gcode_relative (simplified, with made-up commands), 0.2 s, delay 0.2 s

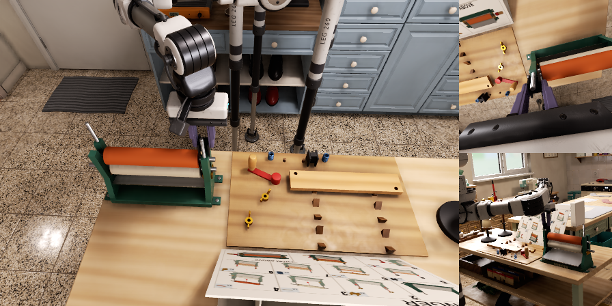R 690 -3 219, 0 0 -100, 33 -95 0, 24. Base. Camera 1031 214 707, -55 -25 -80, -38 92 -2

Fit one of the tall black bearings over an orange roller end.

G91 G1 X0.4 Y-0.2 Z-4.7 A0.0 B0.0 C0.0 S16.5
